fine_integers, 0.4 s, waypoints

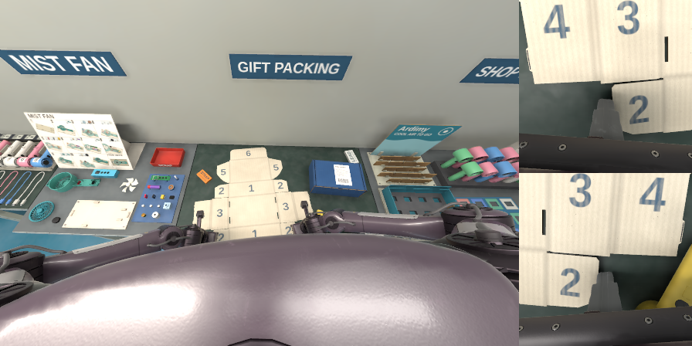R 277 -205 815, 18 6 -98, 16 -99 -3, 0. L 277 200 816, 18 -7 -98, -17 -99 4, 0. Base. Head -6 60. Camera 121 -6 1638, 49 -5 -87, -10 -99 0
27718,-20549,81514,-30691,-2434,-2928,0,27746,19995,81588,30654,-2511,2844,0,0,0,0,-1003,10511

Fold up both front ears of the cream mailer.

27303,-19837,82748,-30025,1068,-4358,49,27403,19412,82793,29995,979,4280,0,3,0,-2,-991,10503
